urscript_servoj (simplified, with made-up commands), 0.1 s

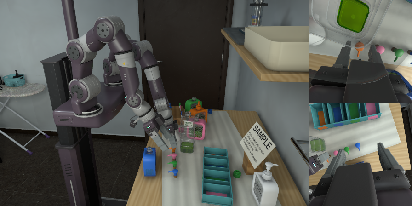R joints 13 4 43 122 -16 -23 6, 412 -246 210, 55 -2 -84, -4 -100 0, 80. L joints -38 36 46 75 -45 16 88, 426 -45 76, 26 4 -96, 13 -99 0, 45. Torso joints 842. Base. Camera 518 -1069 742, -16 90 -40, 99 17 -3
right: servoj([0.2253, 0.0678, 0.7531, 2.1327, -0.2750, -0.3961, 0.0996])
right: rq_move(38)
left: servoj([-0.6654, 0.6323, 0.8095, 1.3137, -0.7825, 0.2729, 1.5413])
left: rq_move(132)
set_torso([0.842])
set_base([0.000, 0.000, 0.0000])

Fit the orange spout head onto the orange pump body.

right: servoj([0.2250, 0.0674, 0.7536, 2.1329, -0.2738, -0.3966, 0.0984])
left: servoj([-0.6618, 0.6801, 0.8543, 1.2370, -0.8294, 0.2599, 1.5869])
set_base([0.000, 0.000, 0.0001])
